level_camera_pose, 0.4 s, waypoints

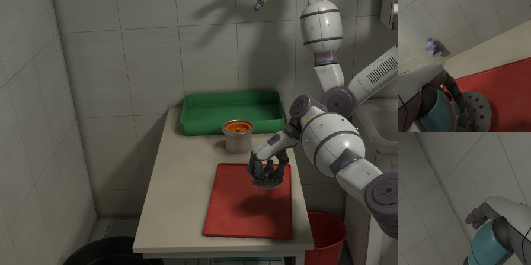R 140 411 1830, -83 42 -37, -51 -28 82, 119, tips 21 -14 152, 30 130 154, 6 130 155. L 148 855 1310, -3 100 -1, 97 3 26, 2, tips 24 -41 133, 28 -72 135, 9 -56 78. Camera 947, -3 46 89, 100 7 0
R535603707417542463449472582119t500500500i500500500m500500500 L537714578497600499597503526002t500500500i500500500m500500500

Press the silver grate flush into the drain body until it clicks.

R535603708417542463449472582119 L530704613497600500600503498000t502491496i501509496
